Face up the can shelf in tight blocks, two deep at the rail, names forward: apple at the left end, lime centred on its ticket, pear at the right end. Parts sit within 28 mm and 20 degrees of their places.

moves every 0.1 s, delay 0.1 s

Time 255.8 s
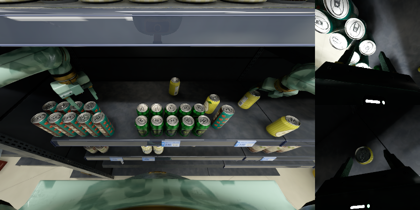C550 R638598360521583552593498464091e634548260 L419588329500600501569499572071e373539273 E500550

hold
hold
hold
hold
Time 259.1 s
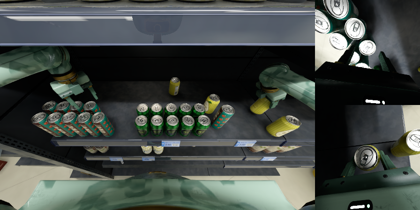C550 R647605346557582498499499400065e626554275 L419588329500600501569499572071e373539273 E500550

R507499486500536499500
R508499484500536500500
R508498483500535500500
R508498484500531500500
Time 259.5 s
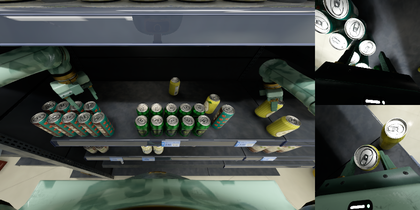C550 R652605339547581466442499418065e619554284 L419588329500600501569499572071e373539273 E500550

R507499485500526500500
R505502488500517499500
R503504493500509499500
R501503496499504500500
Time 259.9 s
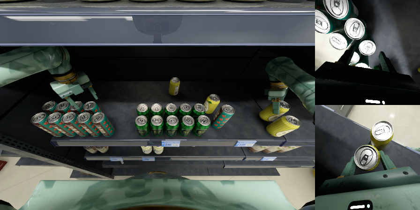C550 R654606335539581456425500433065e616554288 L419588329500600501569499572071e373539273 E500550

hold
hold
hold
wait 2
R500498499
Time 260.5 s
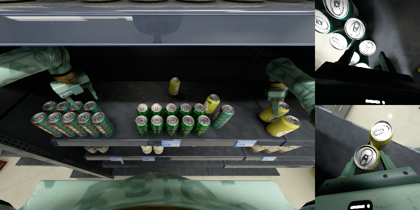C550 R654606334538581455425499434065e615554289 L419588329500600501569499572071e373539273 E500550

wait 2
R499504498
R499509498
R500508498
R499504499
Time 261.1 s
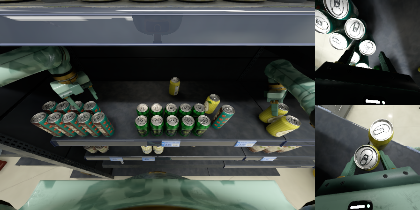C550 R654609334538581455425499434065e615555289 L419588329500600501569499572071e373539273 E500550

R499501499
R499501499500500500514
hold
R500501499
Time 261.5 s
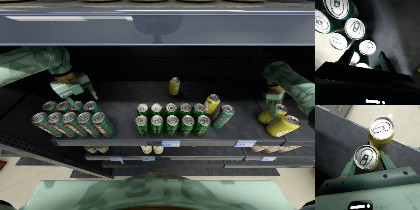C550 R654610334539581456425499434079e615555289 L419588329500600501569499572071e373539273 E500550

hold
R500497500
R498484500501499500500
R495471501
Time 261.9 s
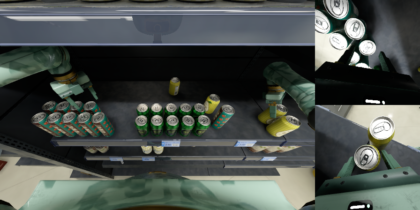C550 R654609334538581456425499434079e616554287 L419588329500600501569499572071e373539273 E500550

R487469505502496502500
R477475511504493505500e508486493
R463486518507487508500
R453495523510482511500
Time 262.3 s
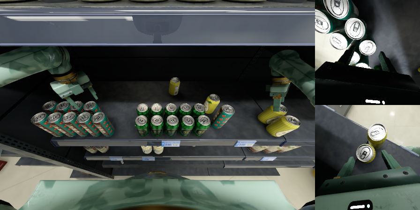C550 R643598339537586466434499425079e620550285 L419588329500600501569499572071e373539273 E500550

R448499525510478514500
R447501526509475515500
R447501525507473516500
R447501524505471516500
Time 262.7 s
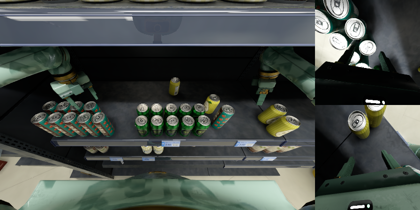C550 R623598348527595487461499408079e620552284 L419588329500600501569499572071e373539273 E500550

R448501524504469514500
R449501522502469511505
R450500521500468508500
R451500521500467505503
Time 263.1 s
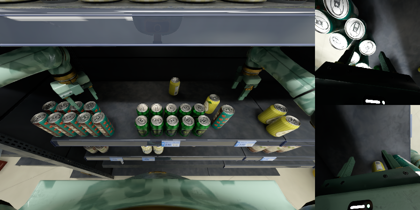C550 R600598358511599499507498400084e612556291 L419588329500600501569499572071e373539273 E500550

R451500521500467503500
R451499521501467500504
R452499521502467498500
R452499521503468497500e463507519
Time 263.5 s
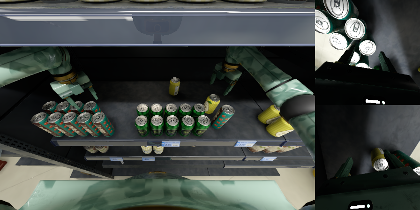C550 R578598367507600503555499417091e598558300 L419588329500600501569499572071e373539273 E500550

R451499522504469497500
R450500522505469497500
R449499523505470497500
R447499524505472498500
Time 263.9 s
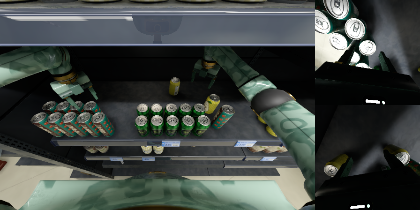C550 R556598377508599512588499452091e580559308 L419588329500600501569499572071e373539273 E500550

R445499524505475499500
R447499523504478499500
R456499519503484499500
R469499514502490500500
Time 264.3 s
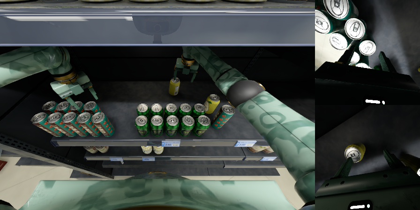C550 R531598387504598519599498489091e559552312 L420588329500600501569499572071e373539273 E500550

R485500507501495501500
R497500502
hold
hold
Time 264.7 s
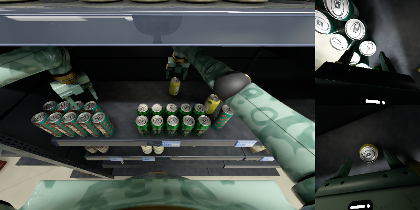C550 R526598389502598520600499494091e554549312 L419588329500600501569499572071e373539273 E500550

hold
hold
R499499500
R499500501
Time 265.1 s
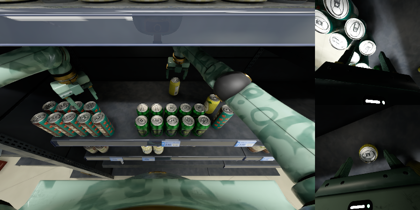C550 R527598390502598520600499494091e554549312 L420588329500600501569499572071e373539273 E500550

hold
hold
hold
R501515499500495500500
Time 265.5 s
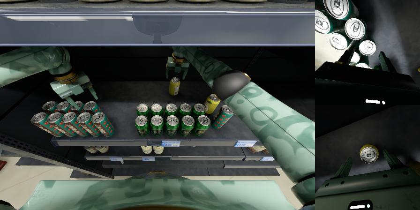C550 R526599390502598520600499495091e553549312 L419588329500600501569499572071e373539273 E500550

R501530499500491500500
R501530499501494500500
R501523499
R500515499
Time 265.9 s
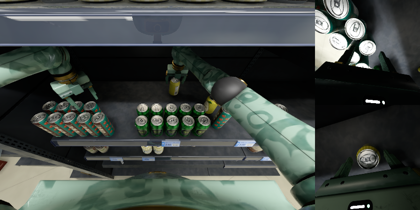C550 R527610389501598521600499502091e553554311 L419588329500600501569499572071e373539273 E500550

R499508500500500500460
R500503500500500500460
R500500499500500500460
R500499499500500500490
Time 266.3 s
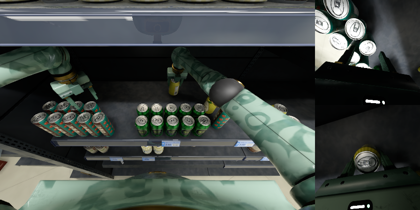C550 R527612390501598520600499502065e552555311 L420588329500600501569499572071e373539273 E500550

R501497499500500500490
R503484499500501500490
R506471497500503500500
R515469494500507500500
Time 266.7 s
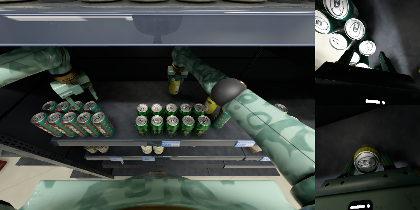C550 R528605389501598520600499499066e556554311 L420588329500600500569499572071e373539273 E500550

R524474490500512500500
R535485486500521500500
R543494484500529500500e538511493
R546498483500533500500
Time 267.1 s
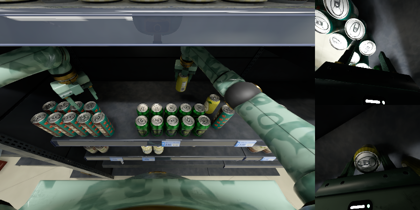C550 R544600383509598519593499464066e570559310 L419588329500600500569499572071e373539273 E500550

R544498483500536500500
R541498484500537500500
R539498485499537500500
R537499486499538500500
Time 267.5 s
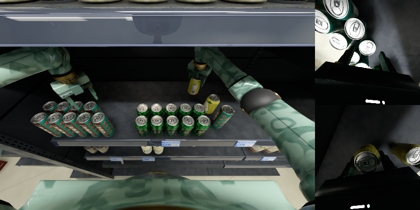C550 R562600377517598512560499420066e582561307 L419588329500600501569499572071e373539273 E500550

R536499486500538500500
R535498486500538499500
R533498486500538499500
R530498486500535500500
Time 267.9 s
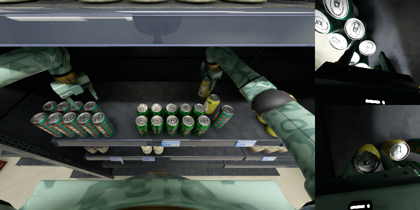C550 R577600371522598501507499400066e589560304 L419588329500600501569499572071e373539273 E500550

R526498487500531500500
R523498487500529500500
R521498487500527500500
R519499486500526500500
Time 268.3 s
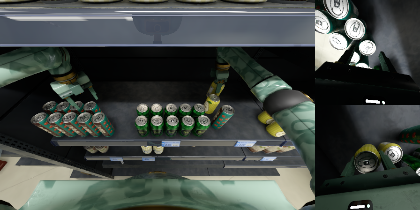C550 R587600366520598492464500407066e596557302 L419588329500600501569499572071e373539273 E500550

R518499485500526500500
R518498483500527500500
R518498481499529500500
R520498478500532500500
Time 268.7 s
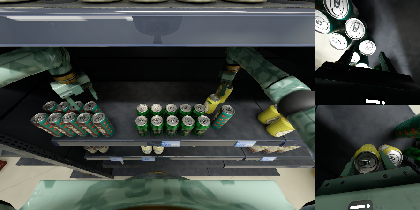C550 R596600358516598484428500431066e604555298 L419588329500600501569499572071e373539273 E500550

R522498476500535500500
R522498474500537501500
R522498473500538501500
R524499472500537500500
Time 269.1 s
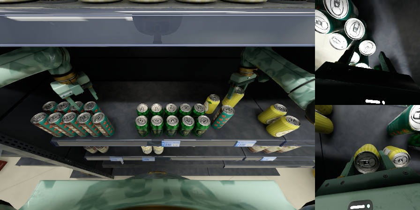C550 R606600347505598479402501481066e616551289 L419588329500600501569499572071e373539273 E500550

R524499471499537500500
R525498470499537500500
R526498470500537500500
R527499468500536500500
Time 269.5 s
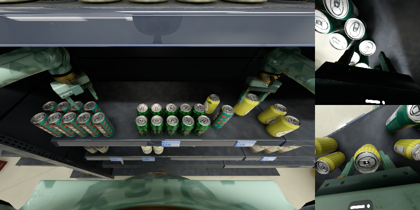C550 R617600334493598480407501537066e627547275 L419588329500600500569499572071e373539273 E500550

R528499466500535500500
R530498465500532500500
R530499465500528500500
R524503471500521500500
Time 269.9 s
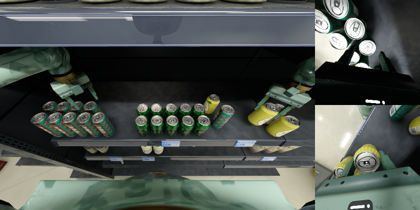C550 R630601319485598486434501575066e636542257 L419588329500600501569499572071e373539273 E500550

R516509480499513500500
R509517490499507500500
R503521497
R500514499
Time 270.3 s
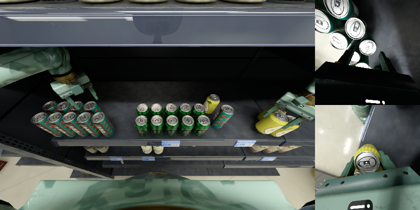C550 R634609315484598486441502581066e637542252 L419588329500600501569499572071e373539273 E500550

hold
R500498499
hold
hold
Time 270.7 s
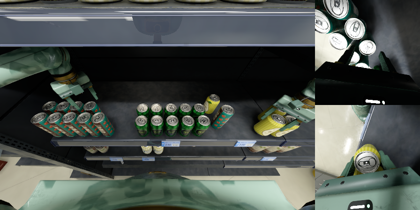C550 R634609315484598486441502581066e637542252 L419588329500600501569499572071e373539273 E500550

hold
R501504500
R502509499
R501508499
R501504499
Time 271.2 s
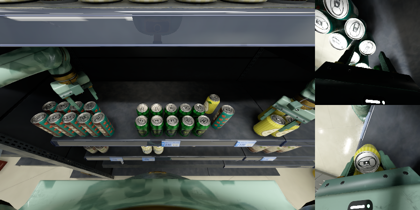C550 R635612315484598486441502581066e637543252 L419588329500600501569499572071e373539273 E500550

R500501499
R500501500500500500513
hold
hold
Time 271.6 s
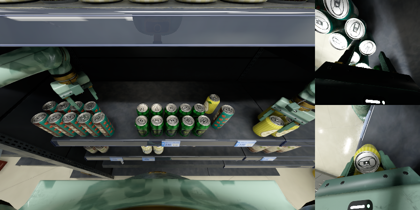C550 R635613315484598486441502580079e637543253 L419588329500600501569499572071e373539273 E500550

R500500499
R500497499
R499484500
R497471501
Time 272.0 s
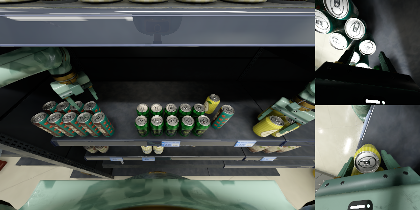C550 R635610315484598486441501581079e637542252 L419588329500600501569499572071e373539273 E500550

R491467504
R483470509
R472480517
R463490523500498500503
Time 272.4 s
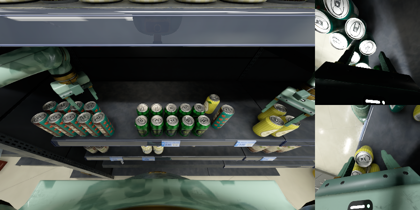C550 R627598320484598487441501581079e637541255 L419588329500600501569499572071e373539273 E500550

R456496527502492497500
R452499530505487495508
R451500530506483494500
R451499530507481494500
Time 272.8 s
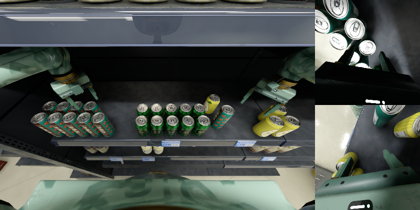C550 R604597334494599491425501566090e632545268 L419588329500600501569499572071e373539273 E500550

R451500531507481495500
R451500531507484496500
R454500528505490497500
R459500524502495499503
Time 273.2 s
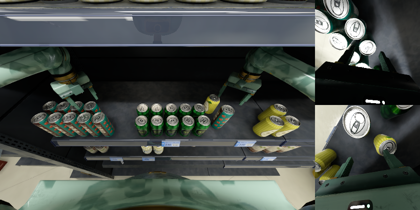C550 R583597347501600498413502549091e621549284 L419588329500600501569499572071e373539273 E500550

R471502517501498500500
R484505509
R494504503
hold
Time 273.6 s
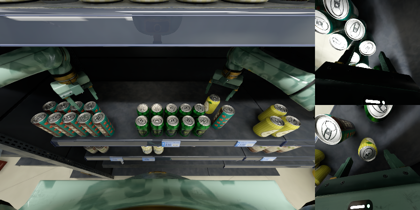C550 R576599351501600499412501548093e615550290 L420588329500600501569499572071e373539273 E500550

hold
hold
R499516500
R500531499e497520497
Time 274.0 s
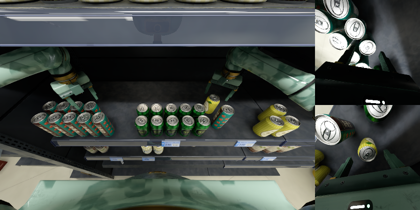C550 R576602351501600499412501548093e615552290 L419588329500600501569499572071e373539273 E500550

R500532499
R500524500
R500515499
R500508499500500500460
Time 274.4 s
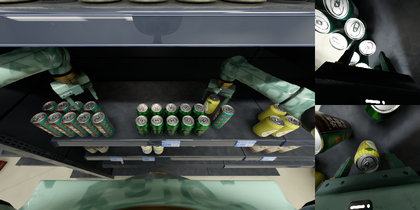C550 R576613350501600499412501548093e613558289 L419588329500600501569499572071e373539273 E500550

R500503500500500500460
R500501500500500500460
R500500499500500500490
R500498499500500500490
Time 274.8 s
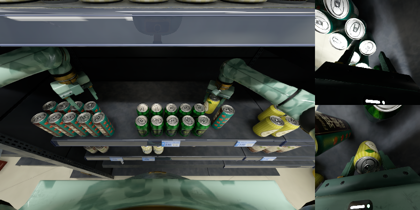C550 R576614351501600499412501548065e613559289 L419588329500600501569499572071e373539273 E500550

R503491498500499500490
R509483497500497500500
R520484494501491500500
R530490490500485500500
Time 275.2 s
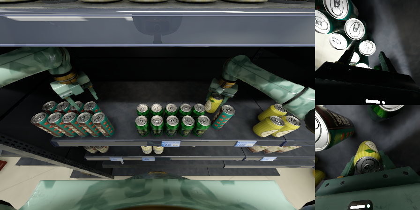C550 R581609349501600499409501542065e617556287 L420588329500600500569499572071e373539273 E500550

R538495488500478500500
R542498488500473500500
R542499487500470499500
R541499487500468499500
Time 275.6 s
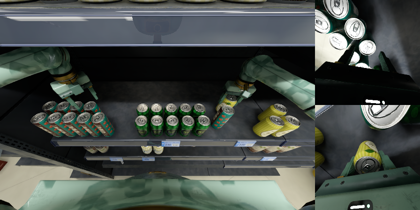C550 R598608344501600499400501504065e624555277 L419588329500600501569499572071e373539273 E500550

R540498488500467500500
R540498488500467500500
R541499487500468499500
R542499487500469499500
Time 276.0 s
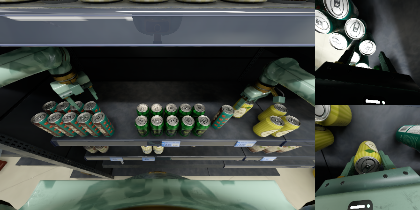C550 R619609339501600499413500450065e630554269 L419588329500600501569499572071e373539273 E500550

R541498488500474500500
R537499489500479500500
R526502492500486499500
R515504495500493499500
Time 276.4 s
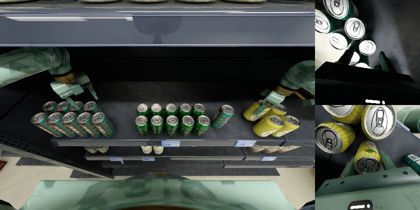C550 R632609335500600499429499429065e632552264 L419588329500600501569499572071e373539273 E500550

R506503497
hold
hold
R501503499
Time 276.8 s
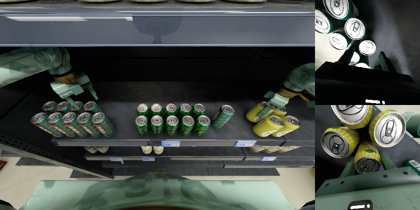C550 R634610335501600498431499428065e633552263 L419588329500600501569499572071e373539273 E500550

R502508498
R501508498
R500505499
R500501499
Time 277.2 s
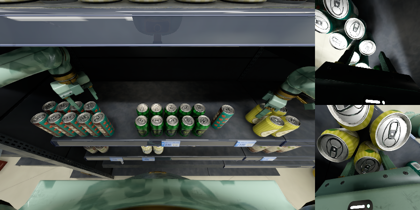C550 R635614334501600498431499428065e632553263 L419588329500600501569499572071e373539273 E500550

R500501499500500500514
hold
hold
hold
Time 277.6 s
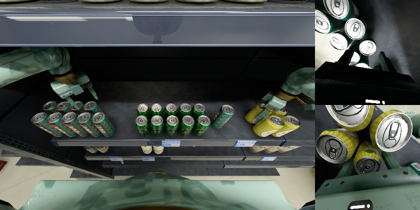C550 R635614334501600498431499428079e632554263 L419588329500600501569499572071e373539273 E500550

R498499501
R488494510
R477489520501502500500
R467486527502508501500
R459484530503515503500
